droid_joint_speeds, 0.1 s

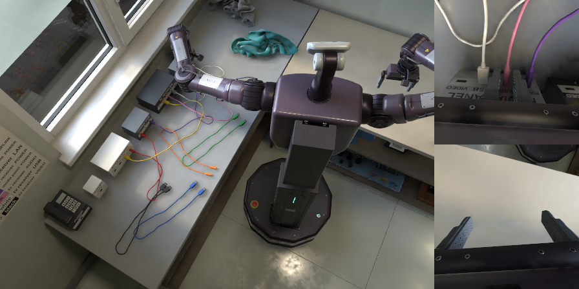R joints 3 120 4 135 -72 25 139, 329 -335 233, 0 0 -100, 0 100 0, 110. L joints 43 73 -43 57 -83 -12 140, 418 622 47, 1 3 -100, -95 31 0, 19. Torso joints 708. Base. Camera -653 117 1561, 40 16 -90, 20 -98 -8

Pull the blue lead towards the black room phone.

[0.02, -0.01, -0.02, 0.00, 0.00, 0.00, -0.01, 0.00, 0.17, 0.10, 0.02, 0.14, -0.23, -0.02, 0.11, 0.83, 0.000, 0.000, 0.000, 0.00]
